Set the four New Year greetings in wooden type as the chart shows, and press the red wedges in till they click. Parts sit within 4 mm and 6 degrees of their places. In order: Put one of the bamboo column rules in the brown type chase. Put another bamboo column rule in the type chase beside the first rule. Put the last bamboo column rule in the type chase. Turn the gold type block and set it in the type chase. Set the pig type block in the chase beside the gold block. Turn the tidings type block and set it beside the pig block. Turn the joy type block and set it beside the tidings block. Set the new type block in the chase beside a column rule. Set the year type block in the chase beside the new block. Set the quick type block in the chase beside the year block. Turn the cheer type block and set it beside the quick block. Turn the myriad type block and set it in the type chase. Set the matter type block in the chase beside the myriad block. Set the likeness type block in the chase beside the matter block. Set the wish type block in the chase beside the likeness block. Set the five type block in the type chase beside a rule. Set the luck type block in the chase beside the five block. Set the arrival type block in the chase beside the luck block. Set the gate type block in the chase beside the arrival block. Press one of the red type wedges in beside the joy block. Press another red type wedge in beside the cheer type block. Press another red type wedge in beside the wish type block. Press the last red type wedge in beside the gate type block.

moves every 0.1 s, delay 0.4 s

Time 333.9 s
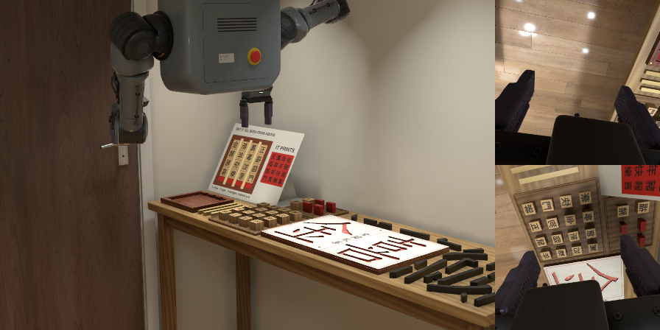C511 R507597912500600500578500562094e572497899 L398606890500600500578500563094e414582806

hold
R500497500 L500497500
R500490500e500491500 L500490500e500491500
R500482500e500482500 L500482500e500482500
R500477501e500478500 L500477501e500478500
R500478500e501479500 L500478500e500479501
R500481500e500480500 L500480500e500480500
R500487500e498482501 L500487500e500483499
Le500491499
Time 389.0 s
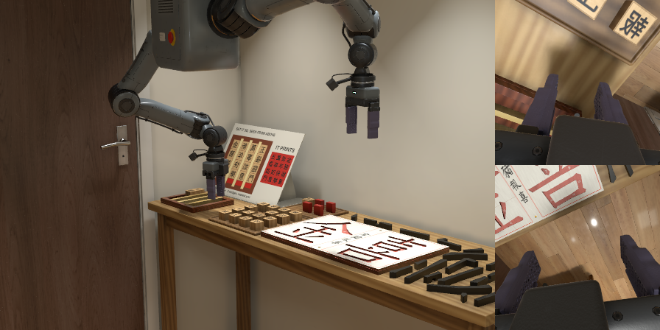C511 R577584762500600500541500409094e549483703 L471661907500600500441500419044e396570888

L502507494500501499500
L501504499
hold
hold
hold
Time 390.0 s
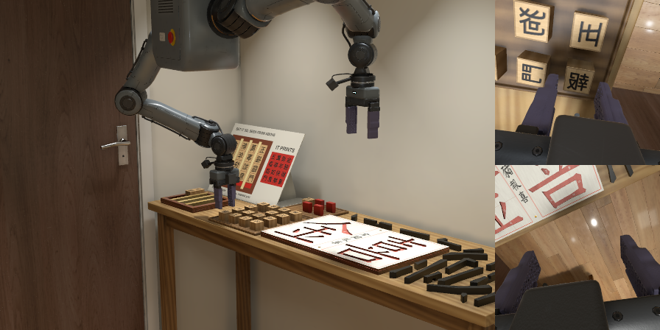C511 R578584762500600500541500409094e549483703 L479665890500600500422500438044e400570899

L500509500500500500460
L500505500500500500460
hold
L500500500500500500466
hold
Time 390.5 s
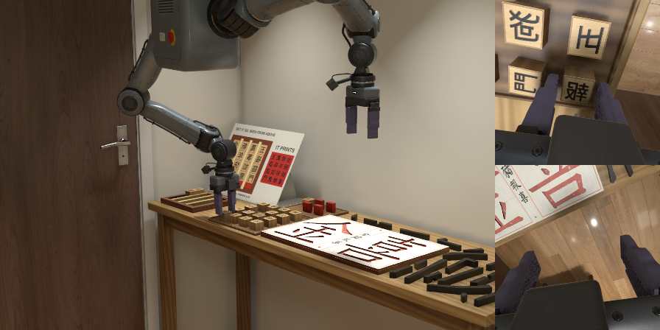C511 R578584762500600500541500409094e549483703 L479670889500600500422500438044e402571901

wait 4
L500493500
L499484502
L494478511500496500500e486495484
L487476523500491500500e482494475
L480484535500484501500e483494473
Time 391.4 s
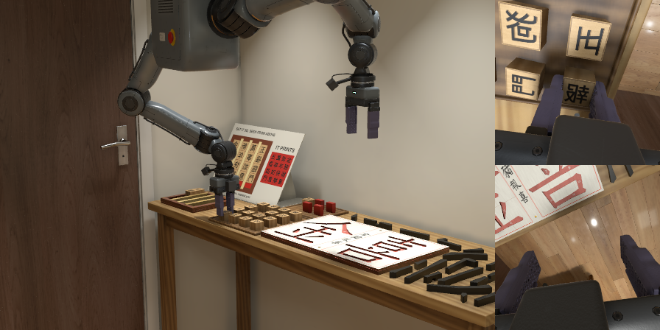C511 R578584762500600500541500409094e549483703 L479671889500600500422500438033e403571901

L476494544500477501500e489497474
L474499546500471500500e495500473
L474500545500468500500
L474500543500467501500
L476500543501467501500
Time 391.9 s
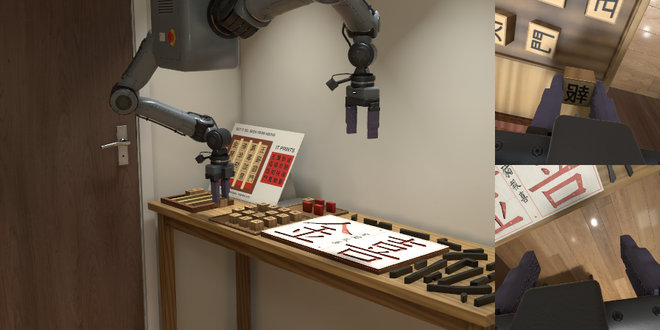C511 R577584762500600500541500409094e549483703 L473660899500600500431500428033e395568892

L476500542501468501500
L477500541500468500500
L477500543500467500500
L475500544500468500500
L474500546500470501500
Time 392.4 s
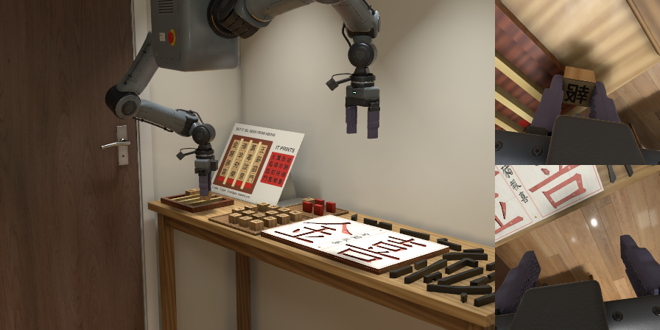C511 R578584762500600500541500409094e549483703 L459660923500600500485500401033e397571879

L474500546500474501500
L477502543501481500500
L480505537501488500500
L488508525500494501500
L496510514
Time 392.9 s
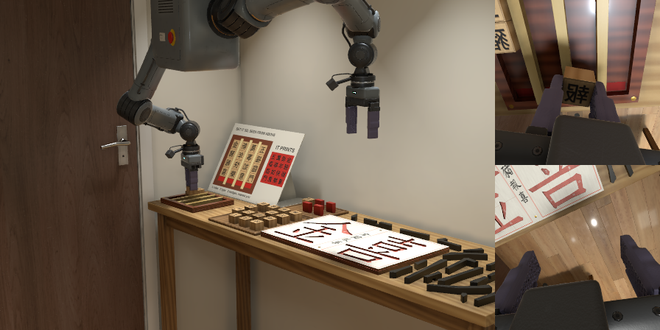C511 R577584762500600500541500409094e549483703 L445660947500600499545499411033e406577883

L499508505
L500504501
hold
hold
hold
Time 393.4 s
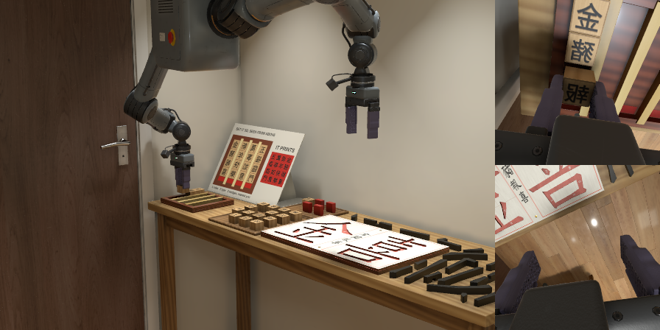C511 R578584762500600500541500409094e549483703 L436664964500600499563499422033e409576896

hold
L501505500
L501510501
L501511501
L501509501501500500510
L501506501501500500506
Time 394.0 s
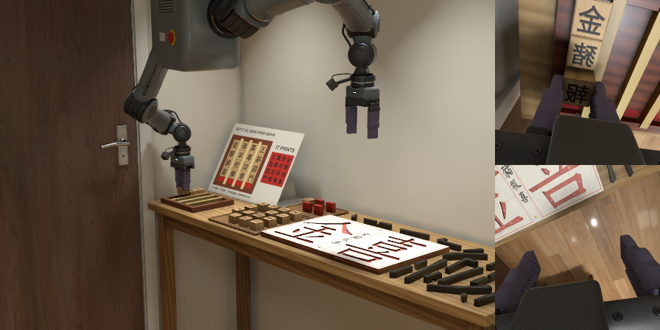C511 R578584762500600500541500409094e549483703 L436665965500600499563500422033e409576896

L501503501
hold
hold
hold
hold
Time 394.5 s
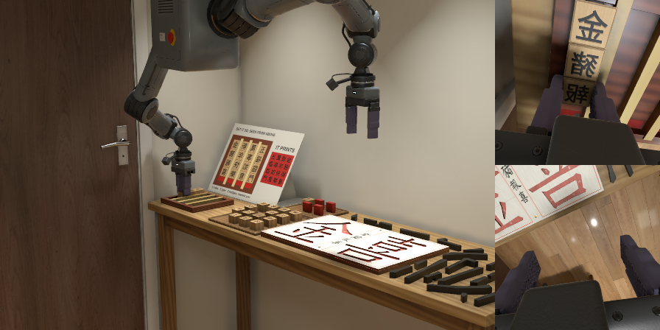C511 R578584762500600500541500409094e549483703 L436670965500600500563500422033e409576897

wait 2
L500493500
L501484498500501500505e502502494
L508476490500503500500
L516474480500505500500
L524483469499509500500
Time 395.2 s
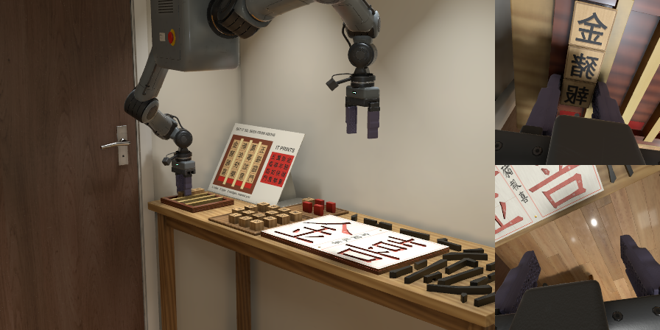C511 R578584762500600500541500409094e549483703 L437670965500600500563500422039e409576897

L530494461499513500500
L534500456500516500500
L534501456500518500500
L534500457499520500500
L533500458499521500500
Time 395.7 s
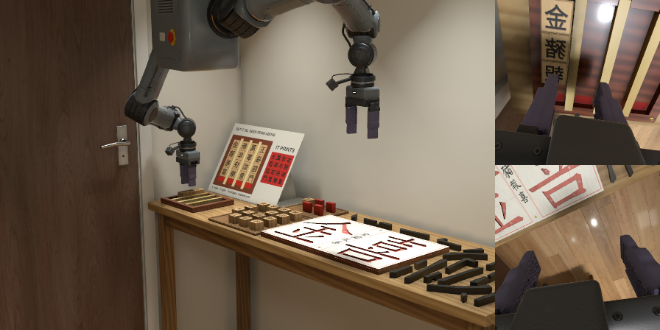C511 R577584762500600500541500409094e549483703 L443659957500600500556500417044e410578889

L533500457500522499500
L533500456500523499500
L533500457500524500500
L535500458500524500500
L534500458499524500500
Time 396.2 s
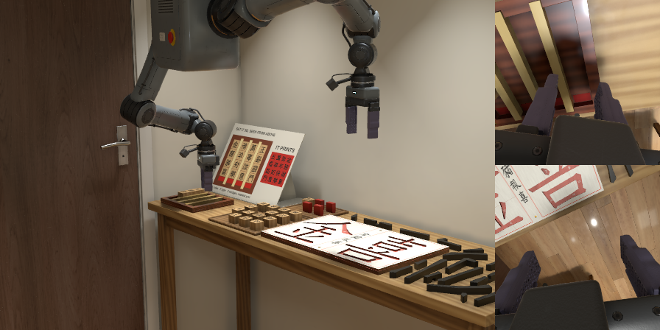C511 R578584762500600500541500409094e549483703 L462659933499600500523500403044e408578879

L533500458499524499500
L533500457500524499500
L533500457500523500500
L534500457499521500500
L534500457499520500500
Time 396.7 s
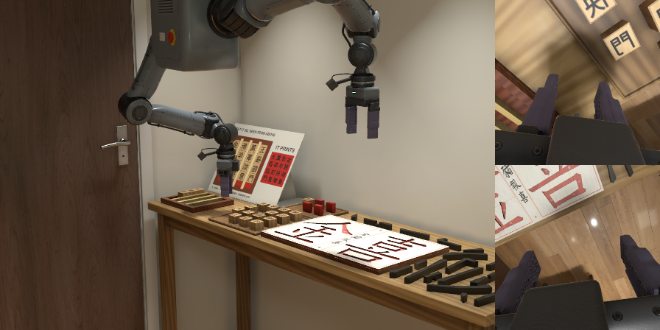C511 R577584762500600500541500409094e549483703 L482659909499600500477500403044e407577884

L533500457500519500500
L533500458500517500500
L531503460499514500500
L528506464499511499500
L518510476500508499500
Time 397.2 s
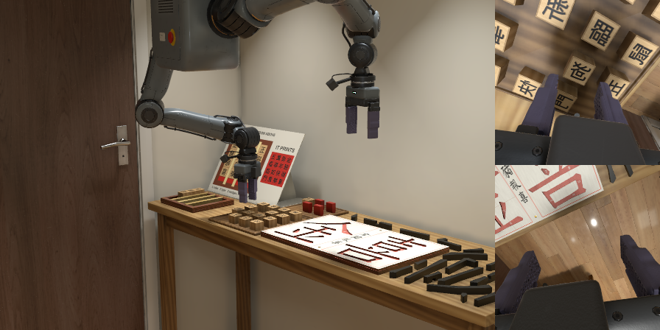C511 R578584762500600500541500409094e549483703 L499659888500600500441500419044e419581892

L509513488500504500500
L503510496
L501505499
hold
hold
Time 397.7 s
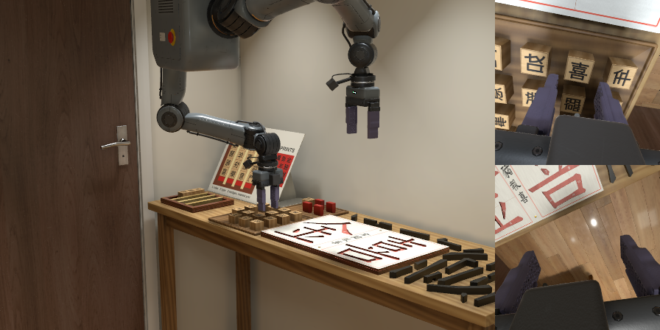C511 R578584762500600500541500409094e549483703 L516662866500600501421500439044e437585894

hold
L500504500
L499509500
L500512501
L500513500499500500460
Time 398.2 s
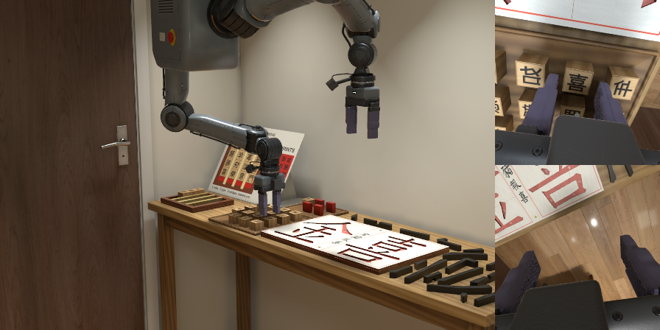C511 R578584762500600500541500409094e549483703 L517665865500600500420500440044e440585895

L500510500499500500460
L499505500500500500460
hold
L500500500500500500466
hold
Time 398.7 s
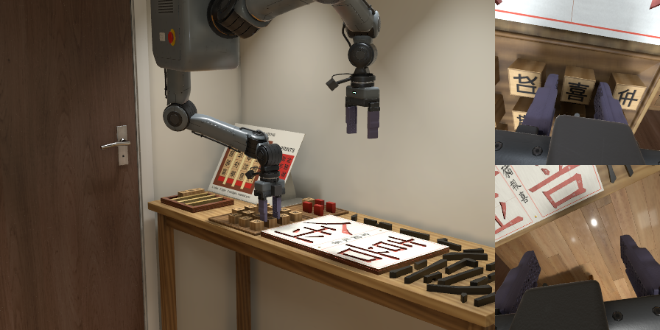C511 R578584762500600500541500409094e549483703 L517670865500600500420500440044e442584898

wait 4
L500493500
L499484502
L491478509500498500500
L482476519500495500500
L471484531500490500500
